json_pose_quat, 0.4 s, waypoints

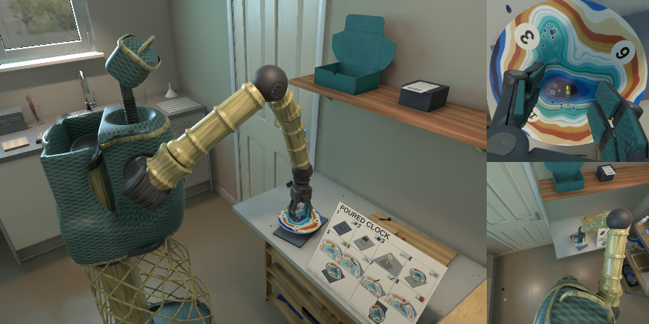R 688 -77 87, 0 0 -100, 100 9 0, 64. Base. Camera 158 -1225 1060, 21 85 -49, 97 -25 -4
{"arm": {"position": [0.688, -0.077, 0.087], "rotation": [0.002, -0.673, -0.740, -0.001], "gripper": 0.064}, "base": [0.000, 0.000, 0.000]}

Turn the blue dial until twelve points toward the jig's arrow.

{"arm": {"position": [0.688, -0.078, 0.077], "rotation": [-0.002, -0.662, -0.750, -0.003]}}
